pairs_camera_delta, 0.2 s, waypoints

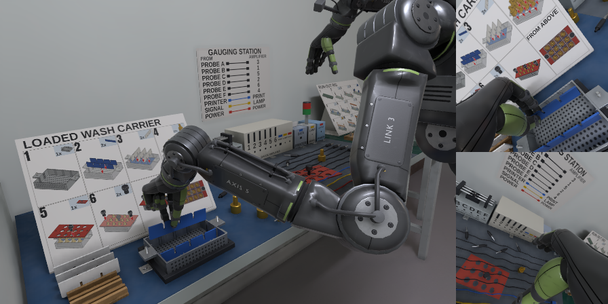R 294 -257 907, 6 96 28, -39 -24 89, 96, tips 15 -12 123, 21 106 124, 4 106 125, -13 107 122, -28 104 102. L -123 151 636, -3 95 31, 59 26 -76, 0, tips 15 -40 125, 24 -54 125, 6 -53 126, -10 -43 56, -22 -42 51. Base. Camera 394, -6 -96 -29

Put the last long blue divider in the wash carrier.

R: position x=+1 y=+0 z=+0 | L: position x=+1 y=+5 z=+2 rotation rx=+0.1 ry=-0.1 rz=-0.1 thumb thumb_x=+1 thumb_y=-13 thumb_z=-5 index index_x=-2 index_y=+7 index_z=-3 middle middle_x=+0 middle_y=+7 middle_z=-4 ring ring_x=+0 ring_y=+0 ring_z=+0 little little_x=+0 little_y=+0 little_z=+0 | base forward=+0 left=+0 turn_left=+0.0
